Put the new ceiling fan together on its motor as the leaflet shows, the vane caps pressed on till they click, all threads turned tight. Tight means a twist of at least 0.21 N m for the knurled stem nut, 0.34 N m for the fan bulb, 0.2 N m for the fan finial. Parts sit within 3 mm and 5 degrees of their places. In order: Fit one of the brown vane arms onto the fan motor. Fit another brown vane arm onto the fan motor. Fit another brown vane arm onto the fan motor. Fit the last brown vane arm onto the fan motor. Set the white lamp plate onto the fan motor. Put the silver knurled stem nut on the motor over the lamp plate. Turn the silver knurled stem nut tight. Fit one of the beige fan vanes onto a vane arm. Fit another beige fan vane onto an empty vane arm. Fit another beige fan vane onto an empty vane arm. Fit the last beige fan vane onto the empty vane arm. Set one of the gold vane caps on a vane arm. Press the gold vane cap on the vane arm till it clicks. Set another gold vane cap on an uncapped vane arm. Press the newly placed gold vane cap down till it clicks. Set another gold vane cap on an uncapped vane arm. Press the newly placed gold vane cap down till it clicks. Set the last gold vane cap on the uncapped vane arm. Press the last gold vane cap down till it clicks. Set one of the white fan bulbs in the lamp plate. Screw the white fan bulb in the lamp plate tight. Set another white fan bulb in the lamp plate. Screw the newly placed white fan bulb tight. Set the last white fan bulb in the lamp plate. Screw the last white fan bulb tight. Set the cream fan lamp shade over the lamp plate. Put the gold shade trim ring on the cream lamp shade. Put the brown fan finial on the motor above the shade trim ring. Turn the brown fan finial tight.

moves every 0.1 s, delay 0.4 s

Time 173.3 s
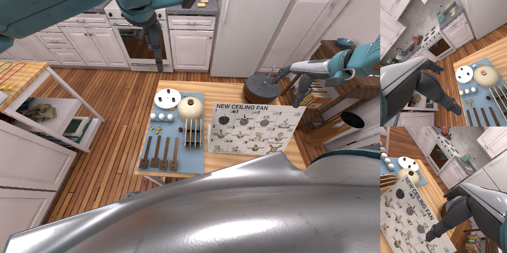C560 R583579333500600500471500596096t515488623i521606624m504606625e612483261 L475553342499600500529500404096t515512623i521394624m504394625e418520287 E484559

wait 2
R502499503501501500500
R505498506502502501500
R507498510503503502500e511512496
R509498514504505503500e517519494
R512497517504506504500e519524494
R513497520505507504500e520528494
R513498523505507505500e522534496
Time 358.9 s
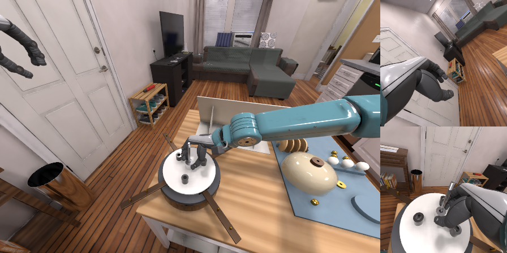C540 R499594317465590474439500580027t515525624i521567625m504568625e598528292 L403520332498594534506534406033t515477624i521429625m504429625e370527247 E500539

Rt501503500i500499500m501500500
Rt502515496i500493497m500497498
Rt503526492i499486495m500493497
Rt503530489i499482493m500490496
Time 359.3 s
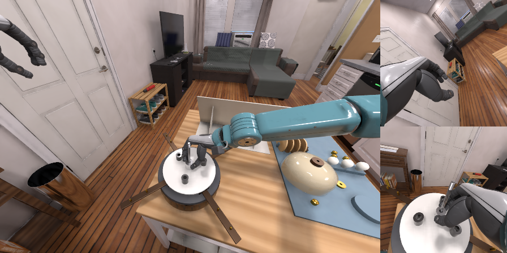C540 R499594317465590474440500580024t515525624i521564625m504564625e598528292 L403520332498594534506534406033t515477624i521429625m504429625e370527247 E500539

Rt502523492i499485495m501492497
Rt501519494i499487496
R501500501500503500500
R501500500499509500500
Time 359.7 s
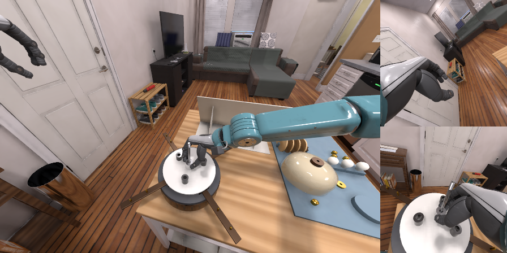C540 R499594317465590474440500580019t515529624i521563625m504563625e598528292 L403520332498594534506534406033t515477624i521429625m504429625e370527247 E500539

R501500499499514500500t501520493e501506500
R501501499500517500500t502521493i499486495
R501500500500518500500m500491497
R502500500500516500500t505524492i499484494m500489496
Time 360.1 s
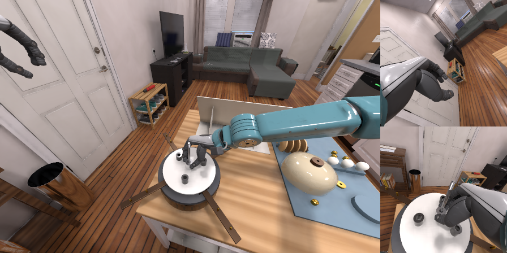C540 R499594317464590476445500583019t515529624i521563625m505564625e598529292 L403520332498594534506534406033t515477624i521429625m504429625e370527247 E500539

R501500500500514500500t506527490i499482493m500488495
R501500500500513500500
R502500500500513500500t507527490
R502500500500512500500m500487495
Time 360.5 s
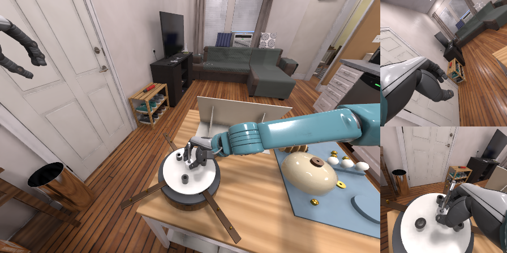C540 R499594317459590485466500594019t512530623i521563625m505565625e598534292 L403520332498594534506534406033t515477624i521429625m504429625e370527247 E500539

R502500500500511499500e492500504
R502500501500509499500
R502500501500506500500t509527490
R502500501500505500500
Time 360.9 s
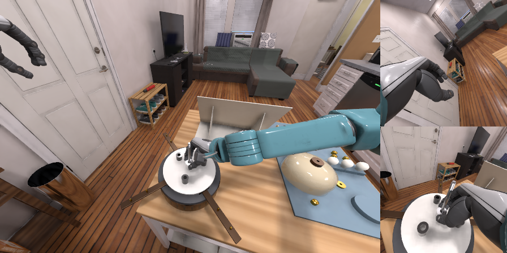C540 R499594317457590492481500598019t512530623i521562625m504565625e597536293 L403520332498594534506534406033t515477624i521429625m504429625e370527247 E500539

R502501501500505500500
R502500500500505500500
R503500500500505499500
R503501500500505499500t510527489m500487494
